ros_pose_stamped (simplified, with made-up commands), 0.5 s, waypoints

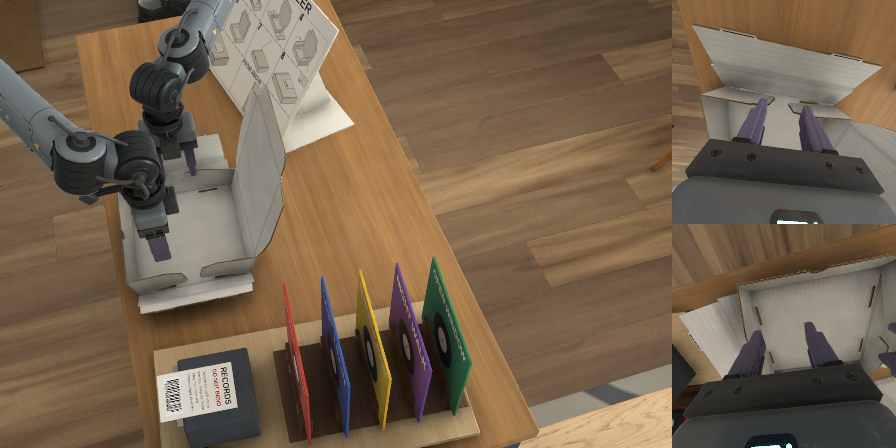R 324 -213 85, 0 1 -100, -90 44 0, 56. L 199 -97 71, 0 0 -100, 45 89 0, 46. Base. Camera 1112 -497 1181, -45 39 -80, 65 76 1
right_pose: {position: {x: 0.3238, y: -0.2130, z: 0.0850}, orientation: {x: -0.529, y: 0.848, z: 0.002, w: 0.003}}
right_gripper: {position: 0.0564}
left_pose: {position: {x: 0.1994, y: -0.0969, z: 0.0710}, orientation: {x: 0.230, y: 0.973, z: 0.001, w: 0.000}}
left_gripper: {position: 0.0461}
base: {forward: 0.0000, left: 0.0000, turn_left: 0.000}

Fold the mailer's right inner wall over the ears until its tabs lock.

right_pose: {position: {x: 0.4251, y: -0.2431, z: 0.0988}, orientation: {x: -0.526, y: 0.851, z: 0.002, w: 0.002}}
left_pose: {position: {x: 0.1972, y: -0.0971, z: 0.0628}, orientation: {x: 0.230, y: 0.973, z: -0.001, w: -0.001}}
left_gripper: {position: 0.0505}
base: {forward: -0.0001, left: -0.0001, turn_left: 0.000}
